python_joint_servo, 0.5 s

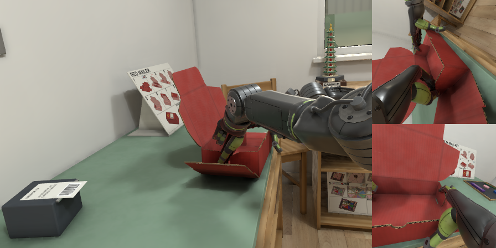R joints -4 12 -23 113 -21 -56 69, 469 -140 808, 40 28 -87, 84 -49 23, 96, tips 15 -36 106, 22 129 107, 4 131 108, -13 131 105, -31 124 85. L joints 42 29 -60 90 -126 47 129, 529 43 823, 50 2 -87, -3 100 1, 0, tips 15 -38 124, 24 -50 126, 7 -51 124, -10 -43 56, -22 -42 50. Torso joints 451. Base. Camera 327 802 1132, 35 -90 -25, -94 -34 -10
right.servo_j([-0.071, 0.217, -0.393, 1.967, -0.364, -0.985, 1.197])
right.gripper.move(0.096)
right.move_thumb(0.015, -0.036, 0.106)
right.move_index(0.022, 0.129, 0.107)
right.move_middle(0.004, 0.131, 0.108)
right.move_ring(-0.013, 0.131, 0.105)
right.move_little(-0.031, 0.124, 0.085)
left.servo_j([0.733, 0.498, -1.039, 1.578, -2.200, 0.814, 2.251])
left.gripper.move(0.000)
left.move_thumb(0.015, -0.038, 0.124)
left.move_index(0.024, -0.050, 0.126)
left.move_middle(0.007, -0.051, 0.124)
left.move_ring(-0.010, -0.043, 0.056)
left.move_little(-0.022, -0.042, 0.050)
torso.move(0.451)
base.move(0.000, 0.000, 0.000)

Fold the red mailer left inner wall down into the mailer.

right.servo_j([-0.073, 0.215, -0.392, 1.941, -0.367, -0.962, 1.204])
right.move_index(0.019, 0.130, 0.106)
right.move_middle(0.006, 0.126, 0.110)
right.move_little(-0.031, 0.125, 0.084)
left.servo_j([0.744, 0.499, -1.035, 1.587, -2.193, 0.842, 2.261])
left.gripper.move(0.028)
left.move_thumb(0.015, -0.020, 0.124)
left.move_index(0.025, -0.073, 0.126)
left.move_middle(0.007, -0.070, 0.125)
left.move_ring(-0.010, -0.042, 0.060)
left.move_little(-0.022, -0.041, 0.054)
